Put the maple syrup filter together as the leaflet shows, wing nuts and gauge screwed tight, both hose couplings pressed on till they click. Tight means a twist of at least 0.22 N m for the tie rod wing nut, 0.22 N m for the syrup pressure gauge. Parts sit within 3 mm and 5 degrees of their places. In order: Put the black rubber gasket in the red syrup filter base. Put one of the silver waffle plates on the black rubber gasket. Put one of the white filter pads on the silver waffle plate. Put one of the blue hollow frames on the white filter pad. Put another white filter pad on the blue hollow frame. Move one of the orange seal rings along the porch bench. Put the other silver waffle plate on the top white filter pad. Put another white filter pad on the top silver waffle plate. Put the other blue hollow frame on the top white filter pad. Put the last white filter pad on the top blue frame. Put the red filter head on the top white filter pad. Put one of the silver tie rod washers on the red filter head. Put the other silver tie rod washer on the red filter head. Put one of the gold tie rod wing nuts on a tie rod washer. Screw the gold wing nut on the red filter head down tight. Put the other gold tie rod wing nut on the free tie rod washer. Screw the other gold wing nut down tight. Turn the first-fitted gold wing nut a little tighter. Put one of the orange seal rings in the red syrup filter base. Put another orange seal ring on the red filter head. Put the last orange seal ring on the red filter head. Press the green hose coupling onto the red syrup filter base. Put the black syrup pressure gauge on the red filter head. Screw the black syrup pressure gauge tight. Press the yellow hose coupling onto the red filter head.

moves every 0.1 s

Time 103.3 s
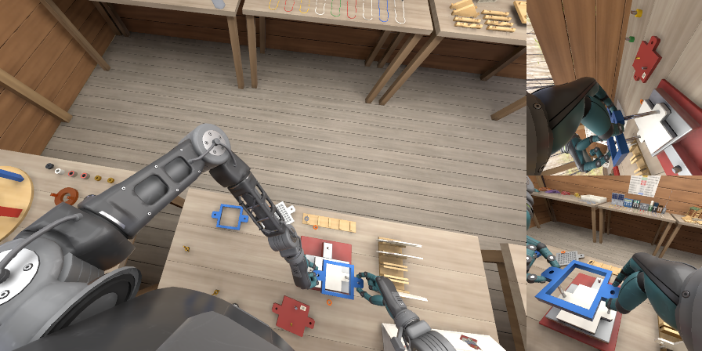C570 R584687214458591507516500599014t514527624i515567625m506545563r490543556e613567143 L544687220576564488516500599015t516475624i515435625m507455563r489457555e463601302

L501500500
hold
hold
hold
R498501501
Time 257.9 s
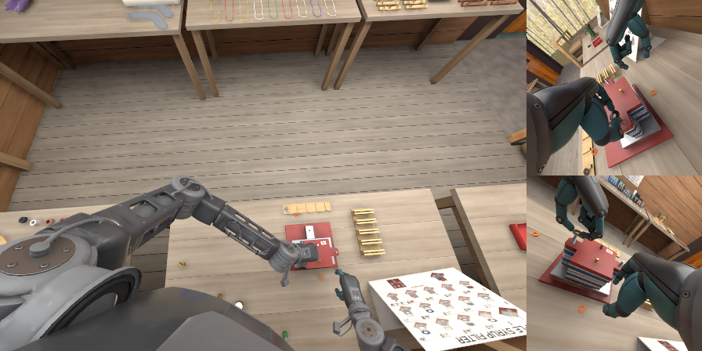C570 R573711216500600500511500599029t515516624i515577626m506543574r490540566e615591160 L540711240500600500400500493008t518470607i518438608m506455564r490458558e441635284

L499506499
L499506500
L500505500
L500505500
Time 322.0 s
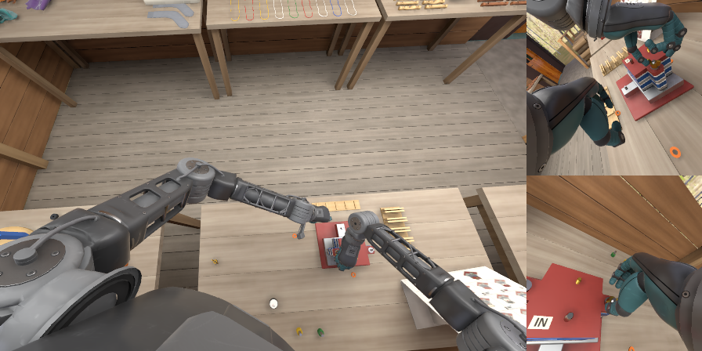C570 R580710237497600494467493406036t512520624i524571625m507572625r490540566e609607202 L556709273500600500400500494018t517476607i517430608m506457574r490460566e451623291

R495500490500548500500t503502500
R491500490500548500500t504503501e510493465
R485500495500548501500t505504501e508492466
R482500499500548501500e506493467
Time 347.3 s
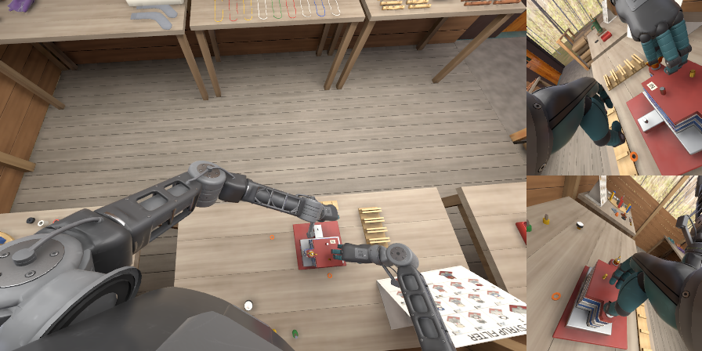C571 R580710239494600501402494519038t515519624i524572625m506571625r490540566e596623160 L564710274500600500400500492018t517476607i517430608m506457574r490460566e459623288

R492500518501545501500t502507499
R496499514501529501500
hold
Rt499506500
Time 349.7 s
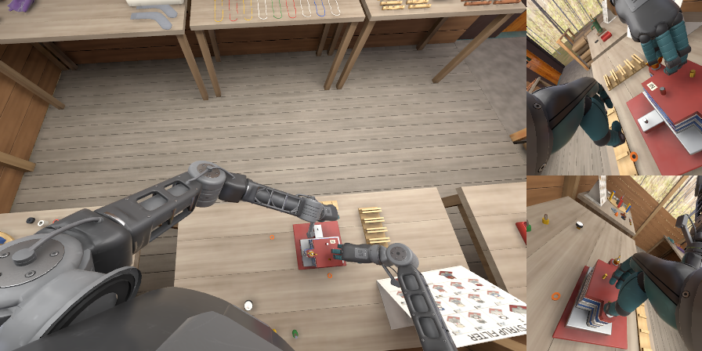C571 R580710239494600501402494519039t514518625i524572625m506571625r490540566e597622161 L564710274500600500400500492018t517476607i517430608m506457574r490460566e459623288

R491499517501541501500t502507499
R494493509501505500500t502508499
R496488501501465500500t500507499
R505489499501444500500t499506499
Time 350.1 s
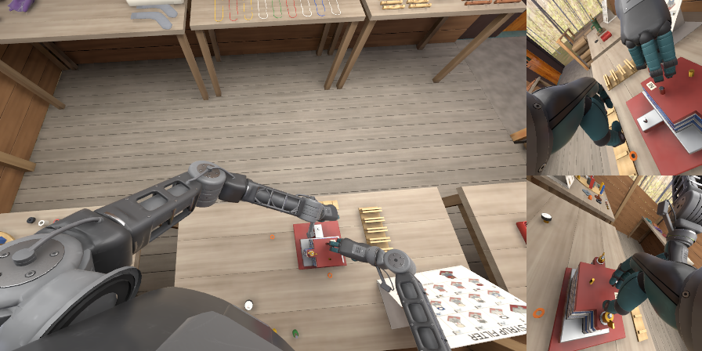C570 R578706241494600503408494539035t518522624i524572625m506571625r490540566e596619158 L564707273500600500400500493018t517476607i517430608m506457574r490460566e459621288

R512494499500439500500
R516499500500439499500t496501500
R517502499500439499500t497497500
R514508495500439499500t498496501
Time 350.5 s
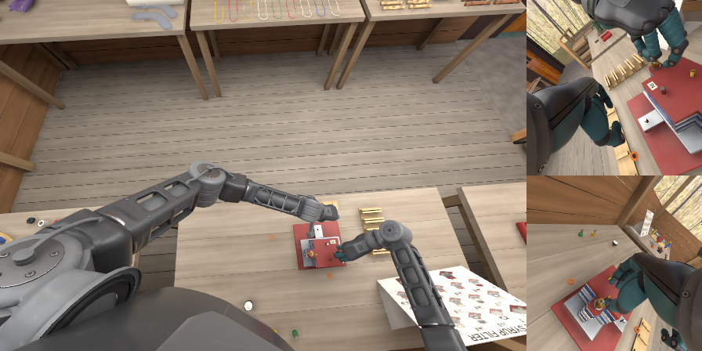C571 R583707241495600497416494446031t516526624i524572625m506571625r490540566e599624180 L564710274500600500400500492018t517476607i517430608m506457574r490460566e459623288

R511510494499446499500
R507508493499482500500
R504504493499522500500t500499500
R500501491499543500500
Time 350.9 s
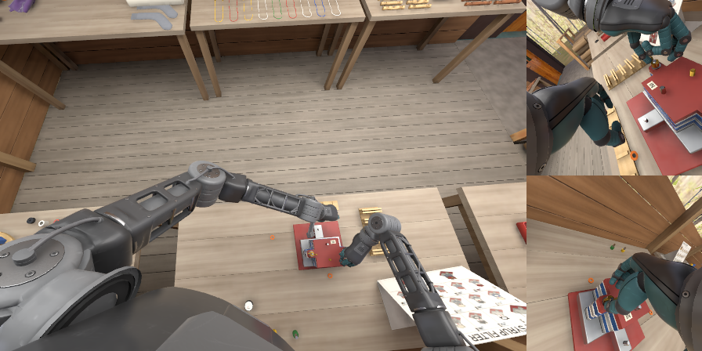C571 R587710238496600495434493425035t514521625i524572625m506571625r490540566e599624184 L564710274500600500400500492018t517476607i517430608m506457574r490460566e459623288

R494500492499547500500
R489500494500548500500t503502500
R486500497500549501500t504503500e499492458
R484500503500549501500t505504500
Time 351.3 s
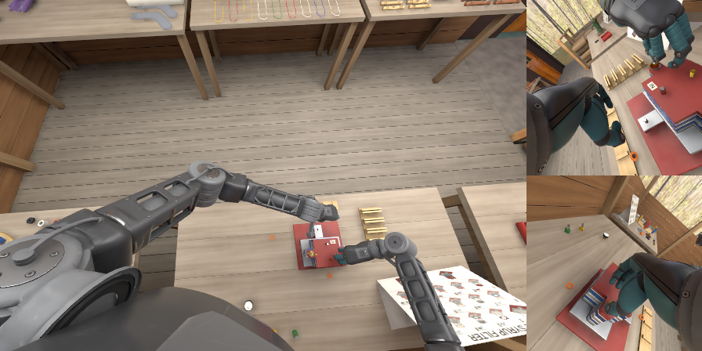C571 R583710237494600499401494484038t513518625i524572625m506571625r490540566e599622168 L564710274500600500400500492018t517476607i517430608m506457574r490460566e459623288

R485500509500548501500t505506499
R487500515500548501500
R492499518501541501500t502507499
R494493510501505501500t501507499
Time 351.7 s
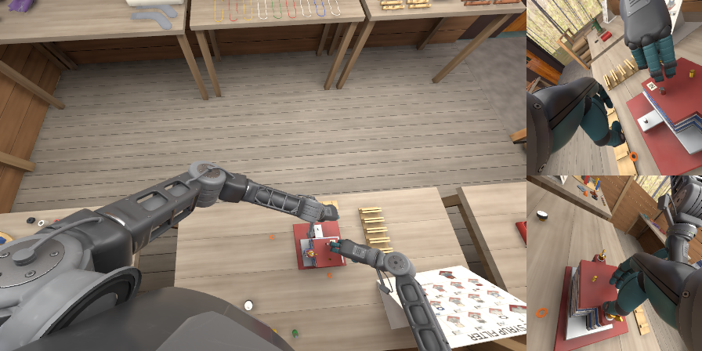C571 R579710242494600502412494548037t518520624i524572625m506571625r490540566e596621156 L564710274500600500400500492018t517476607i517430608m506457574r490460566e459623288

R496488501501465500500t499507499
R504489499502444500500
R511494499501439500500t497503500
R516499500500439500500t495501500
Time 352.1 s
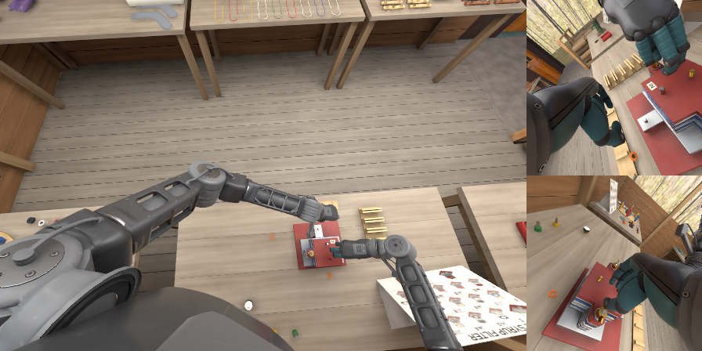C571 R580707241493600500401493486030t518527624i524572625m506571625r490540566e599622170 L564710274500600500400500492018t517476607i517430608m506457574r490460566e459623288

R517502500500439499500t497497500
R514507496500438499500t499496500
R510511494499445499500
R506508493499482499500t500498501
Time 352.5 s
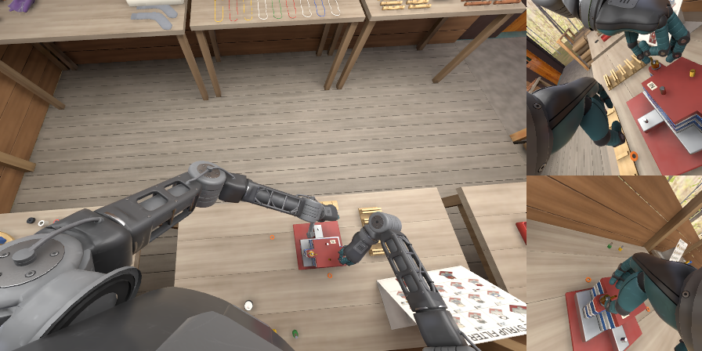C571 R586709240496600495445493417033t515523624i524572625m506571625r490540566e599624187 L564710274500600500400500492018t517476607i517430608m506457574r490460566e459623288

R503504493499522500500
R500501491499543500500
R494500492500548500500
R489500493500549500500
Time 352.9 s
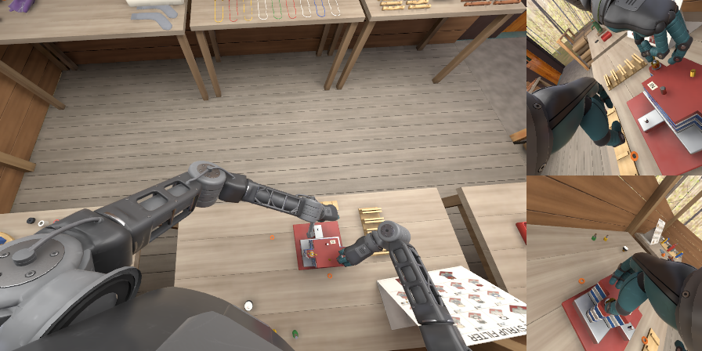C571 R586710237495600497413494451037t512519625i524572625m506571625r490540566e600623177 L564710274500600500400500492018t517476607i517430608m506457574r490460566e459623288

R488500496500545501500t504503499
R490500499500529501500t504504499
Rt504505499
Rt503505499
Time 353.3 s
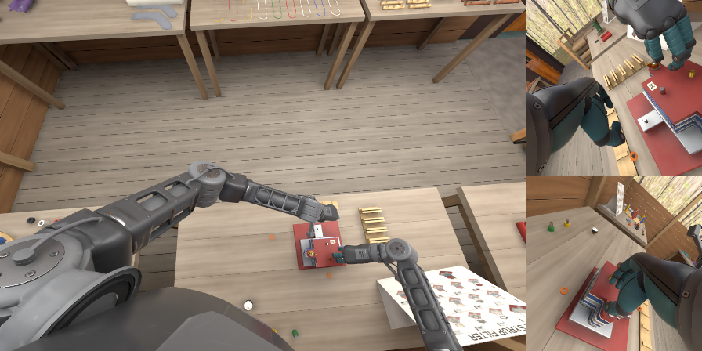C571 R582710236494600499400494492037t515520624i524572625m506571625r490540566e599622166 L564710274500600500400500492018t517476607i517430608m506457574r490460566e459623288

R499500500500500501500t502505499
Rt501505499
Rt501505500
Rt500505500
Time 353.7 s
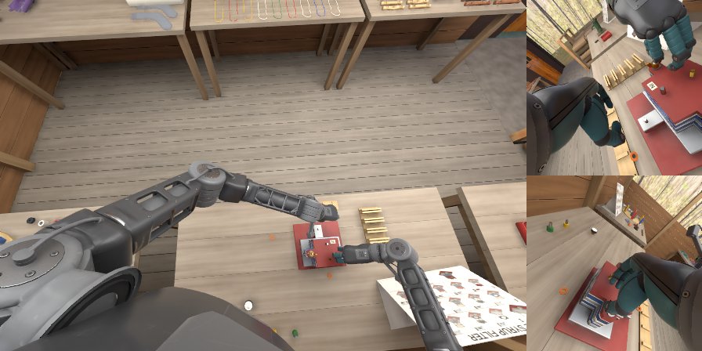C571 R582710236493600499401493492035t516521624i524572625m506571625r490540566e599622166 L564710274500600500400500492018t517476607i517430608m506457574r490460566e459623288

R498500500500503500500
R493500505500519500500
R488500510500537500500t499504500e496495474
R489500515500546500500
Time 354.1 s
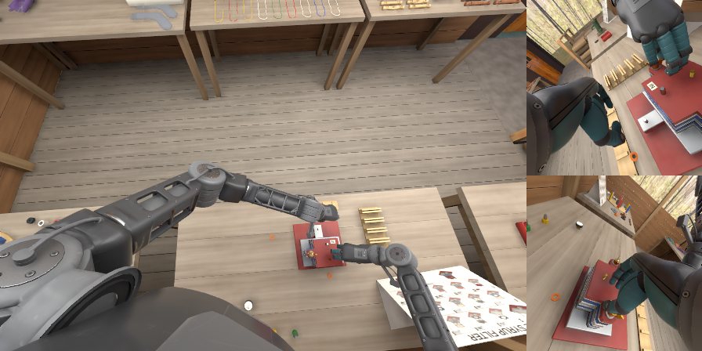C571 R580710238494600501402494518034t517522625i524572625m506571625r490540566e598621161 L564710274500600500400500492018t517476607i517430608m506457574r490460566e459623288

R493499518500541501500
R496494510501505500500t498504499
R498489500501466500500
R506489499501445500500t498502499
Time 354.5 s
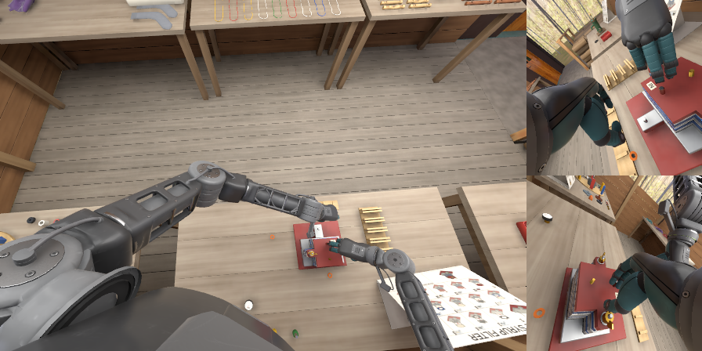C571 R578708242494600501404494528032t516525624i524572625m506571625r490540566e598620160 L564710274500600500400500492018t517476607i517430608m506457574r490460566e459623288

R513494499501440500500
R517498501501439499500t496499500
R518502499500439499500t498497500
R515507496499439499500t500497500
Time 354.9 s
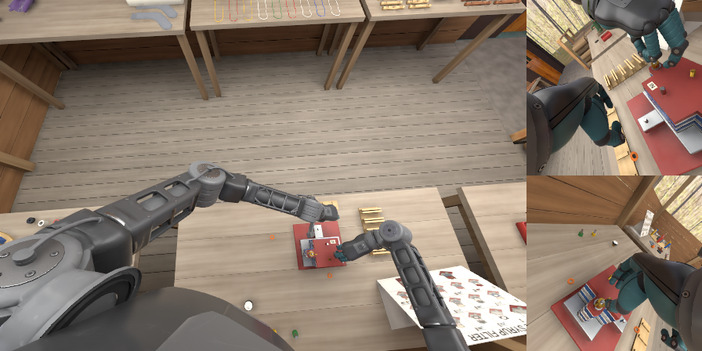C571 R583707241494600497416494445032t514525624i524572625m506571625r490540566e600623180 L564710274500600500400500492018t517476607i517430608m506457574r490460566e459623288

R512511494499446499500
R507508494499482499500
R504504493499522500500
R500501491499544500500
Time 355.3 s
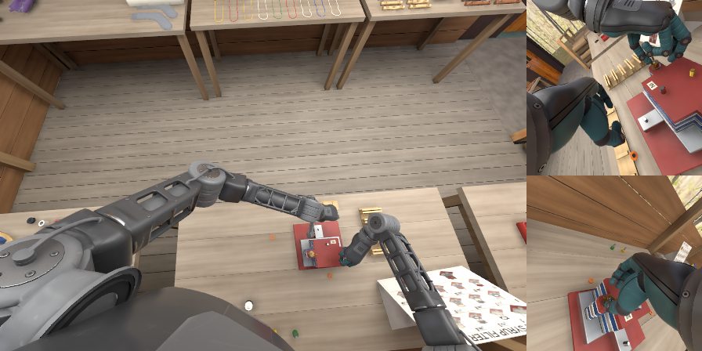C571 R587710238495600495435493424034t515522624i524572625m506571625r490540566e600623185 L564710274500600500400500492018t517476607i517430608m506457574r490460566e459623288

R494500492500548500500
R489500494500548500500
R487500497500548501500t503503500
R485500503500549501500e497492461
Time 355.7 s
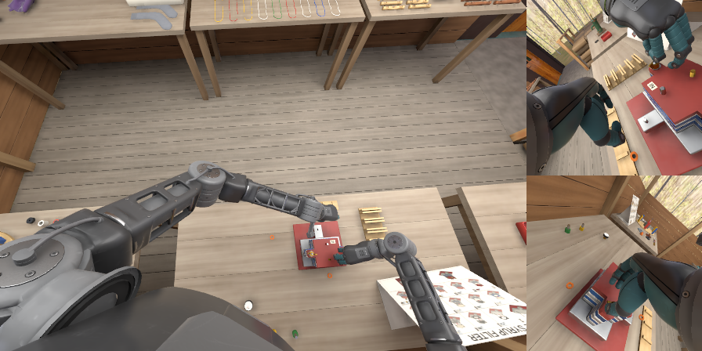C571 R583710237494600499402494483038t513519624i524572625m506571625r490540566e600622169 L564710274500600500400500492018t517476607i517430608m506457574r490460566e459623288

R485500509500549501500t504505500
R488500515500549501500t504506500
R491499517501541501500t503507500
R494494509501505501500t502507500
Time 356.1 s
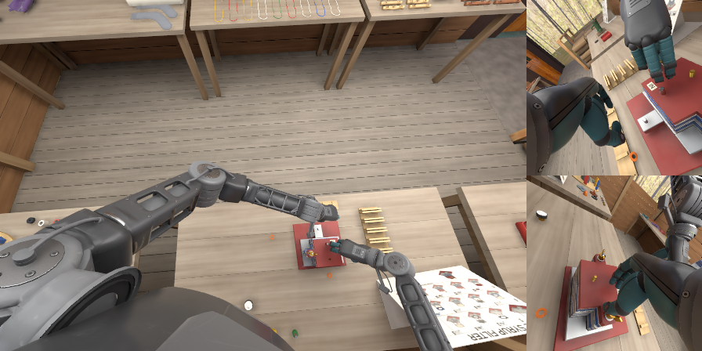C571 R579711242494600503412494548037t517519625i524572625m506571625r490540566e597620156 L564710274500600500400500492018t517476607i517430608m506457574r490460566e459623288

R497489500501465500500t500507500
R505489499501444500500
R512494499501439500500t497504499
R516499501501439500500t495501499
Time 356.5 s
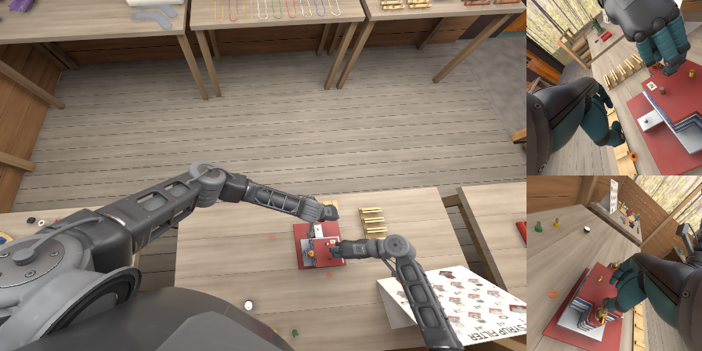C571 R580707241493600500401493486030t518526625i524572625m506571625r490540566e600622170 L564710274500600500400500492018t517476607i517430608m506457574r490460566e459623288

R517502500500439499500t496498500
R514507496499439499500t499496500
R511510494499446499500
R507508493499481499500t500497500
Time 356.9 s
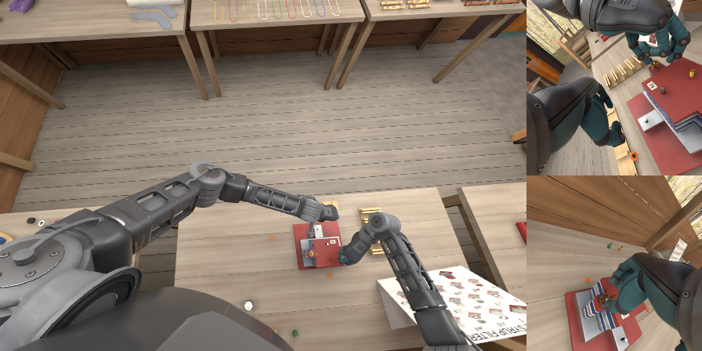C571 R585709240495600495438493422033t515524624i524572625m506571625r490540566e600623187 L564710274500600500400500492018t517476607i517430608m506457574r490460566e459623288

R504504493499520499500
R500501492499541500500
R496501492500545500500
R491500493500546500500t503502500
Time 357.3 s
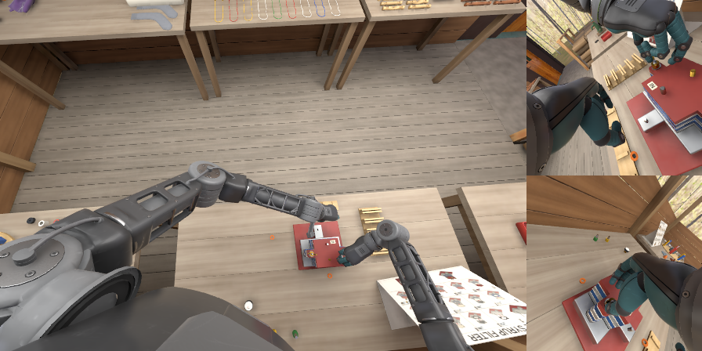C571 R586711237495600497415494448037t512519624i524572625m506571625r490540566e600623178 L564710274500600500400500492018t517476607i517430608m506457574r490460566e459623288

R488500495500546501500t504503500e501493460
R485500501500546501500t505504500e499492462
R485500507500546501500t504506500
R487500513500546501500t503506499
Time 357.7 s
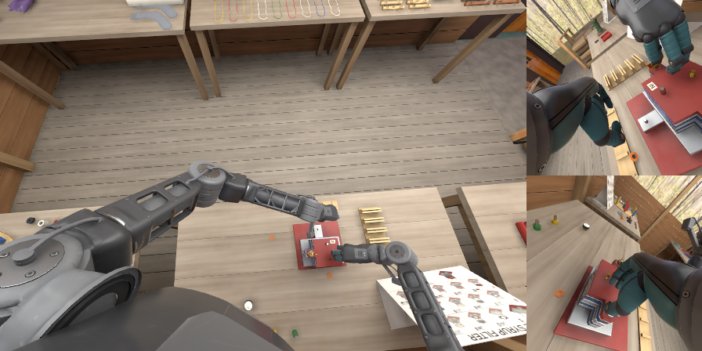C571 R581711238494600500401494511038t515518625i524572625m506571625r490540566e600620163 L564710274500600500400500492018t517476607i517430608m506457574r490460566e459623288

R490500517501546501500t502507499
R496500520501546501500
R500498520501542501500t500507499
R500492513501522500500
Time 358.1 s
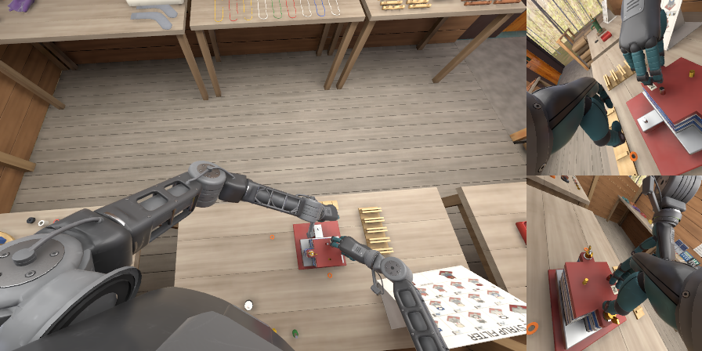C571 R579711245495600504427494568036t518521624i524572625m506571625r490540566e596619153 L564710274500600500400500492018t517476607i517430608m506457574r490460566e459623288

R498487504501501500500t498506499
R499489500501494500500
R499495499501496500500t497501500
R499499499t498498500
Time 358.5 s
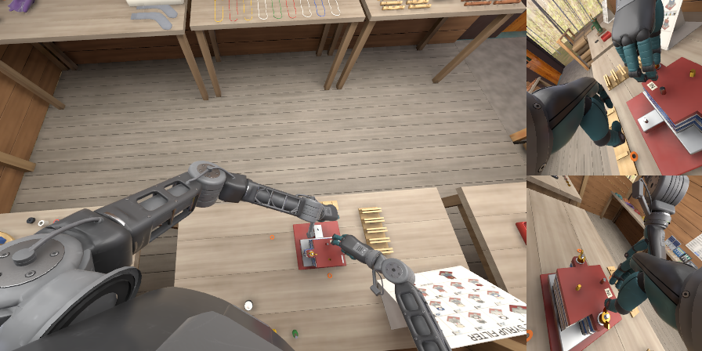C571 R579707246495600505427493568030t516526624i524572625m506571625r490540566e597617152 L564710274500600500400500492018t517476607i517430608m506457574r490460566e459623288

Rt499496501
hold
hold
B500500501
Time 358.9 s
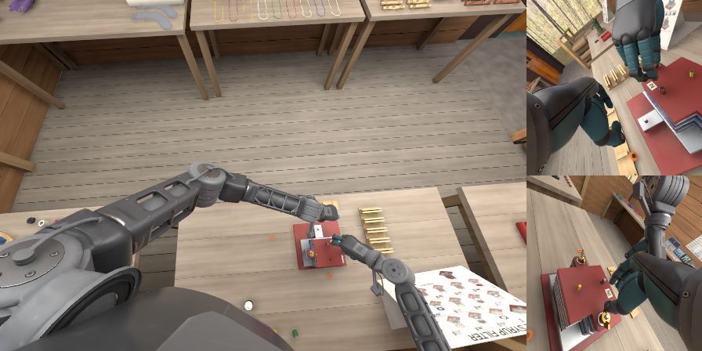C571 R579707246495600505427493568034t515522625i524572625m506571625r490540566e597617152 L564710274500600500400500492018t517476607i517430608m506457574r490460566e459623288

B500500510
B500500527
B500500545
B500500558
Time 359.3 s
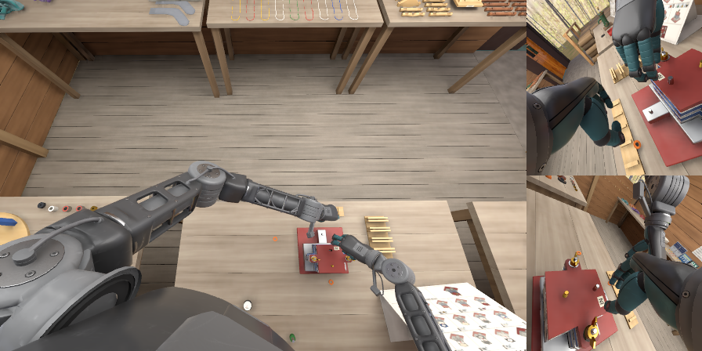C570 R579708248495600505426493567034t515522625i524572625m506571625r490540566e597618152 L564711276500600500400500491018t517476607i517430608m506457574r490460566e460624289

B500500563
B500500560
B500500549
B500500533
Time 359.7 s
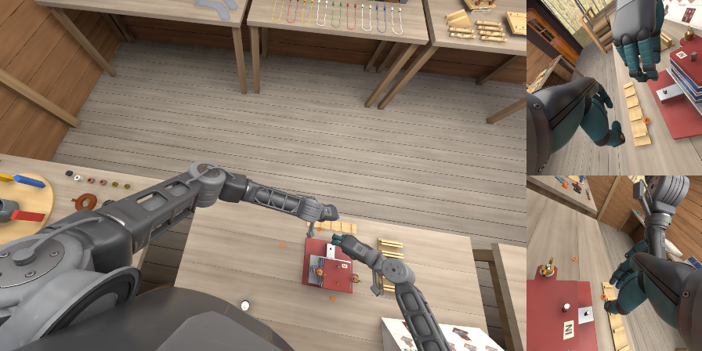C570 R578708247495600505426493567034t515522625i524572625m506571625r490540566e597618152 L563710275500600500400500491018t517476607i517430608m506457574r490460566e459624288

B500500515
hold
hold
hold
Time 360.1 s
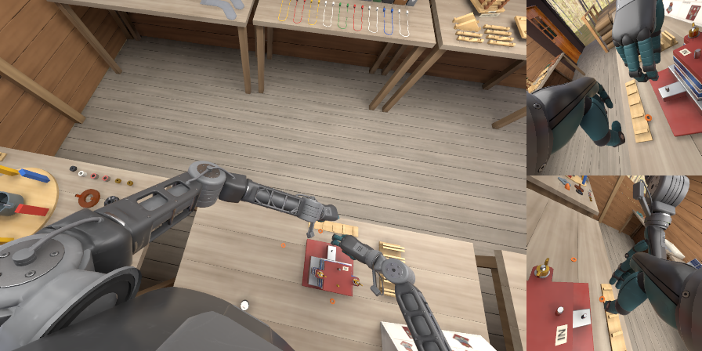C570 R580705246495600505427493568034t515522625i524572625m506571625r490540566e599615152 L566708274500600500400500492018t517476607i517430608m506457574r490460566e460621288

hold
R503500493500492500500t500506500i500496500m500495500
R507500485500483499500
R511500479500476498500t500506500i500496500m500495500
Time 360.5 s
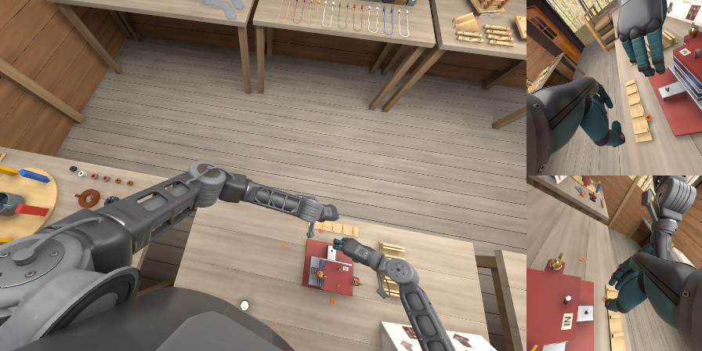C570 R582705242495600504417494555026t515527625i524568625m506567625r490540566e600614153 L566708274500600500400500492018t517476607i517430608m506457574r490460566e461621288

R511501476500472498500t500504500i500496500m500495500
R512501474500470498500t500503500i500496500
R512501474500469498500i500499500m500499500
R512501474499469498500t501507498i500497499m500498499r500500499
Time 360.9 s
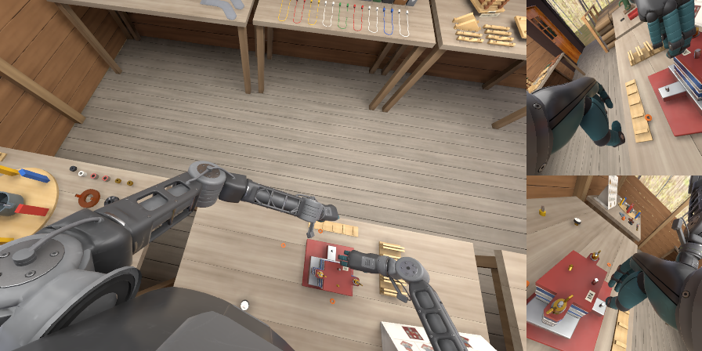C570 R587705232497600503402496520019t515530625i524565625m506563625r490540566e604612155 L566708274500600500400500492018t517476607i517430608m506457574r490460566e461621288

R512501474499469498500t500501500i500498500m500499500r500500501
R512500474499470498500t500499500
R512501473499470498500r500500501
R512501473500470498500
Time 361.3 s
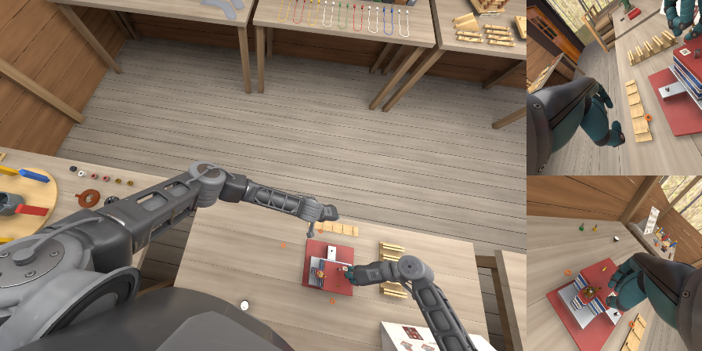C570 R593706219498600501405499470017t515531624i524563625m506563625r490540566e607609157 L566708274500600500400500492018t517476607i517430608m506457574r490460566e461621288

R511501475500471498500
R509500480499477498500
R506500486499483499500
R503500492500490499500
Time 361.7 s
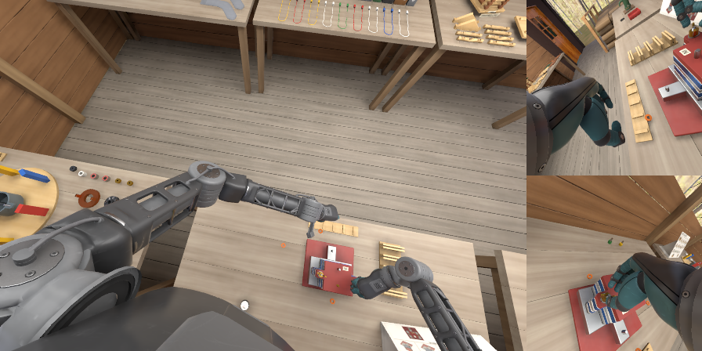C570 R596706212500600500418500442017t515531624i524563625m506563625r490540566e609607158 L566708274500600500400500492018t517476607i517430608m506457574r490460566e461621288

R502500497
R501500499
hold
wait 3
R500505500
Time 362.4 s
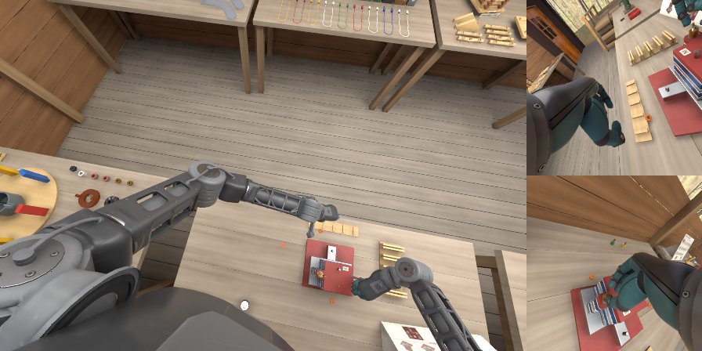C570 R597706211501600501419501441017t515531624i524563625m506563625r490540566e609607158 L566708274500600500400500492018t517476607i517430608m506457574r490460566e461621288

R500509500
R500510500
R500508500500501500500
R499505499500512500500
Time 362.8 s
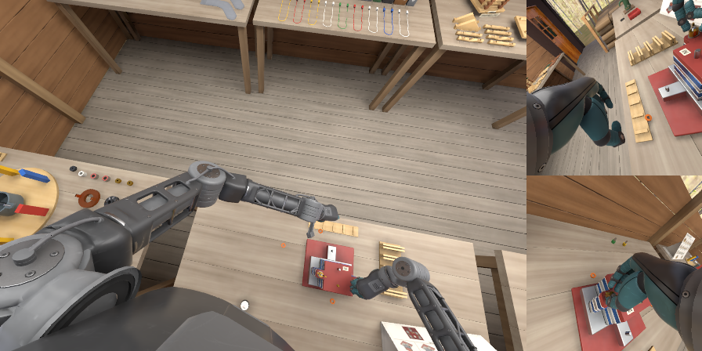C570 R597709211501600500419501442017t515531624i524563625m506563625r490540566e608609159 L566708274500600500400500492018t517476607i517430608m506457574r490460566e461621288

R499502499500524500500
R500500499500530501500
R499500500500531501500
R499500500500532500500
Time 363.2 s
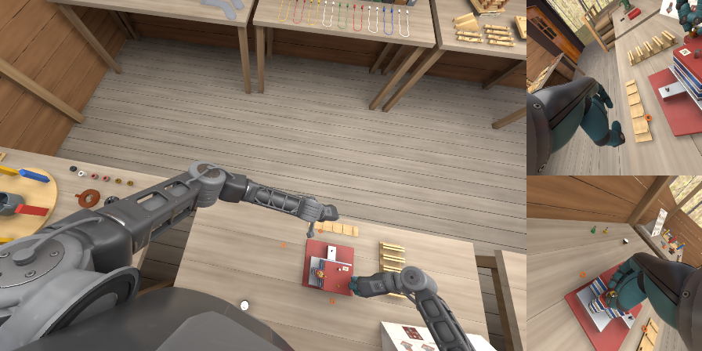C570 R596710211500600500403500477018t515530624i524563625m506563625r490540566e607606153 L566708274500600500400500492018t517476607i517430608m506457574r490460566e461621288

R499500499500532500500t500501500
R499500499500531501500
R499500499500531501500
R499500499500531500500t502502500e501484486
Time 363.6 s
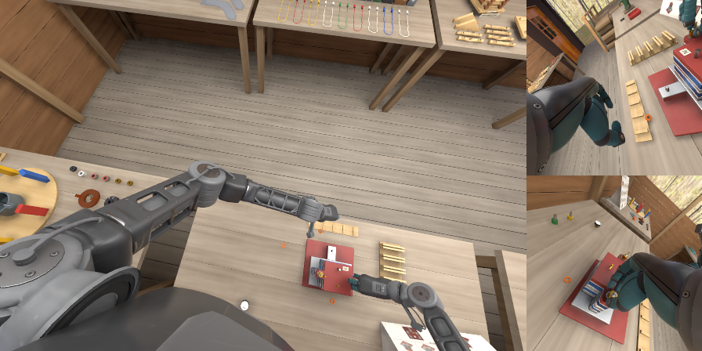C570 R596710211500600500403500523018t513529625i524563625m506563625r490540566e607601146 L566708274500600500400500492018t517476607i517430608m506457574r490460566e460621288

R499500499500531500500
R499500500501531500500t504503499
R499500500501531500500
R499500500500532500500m500498499
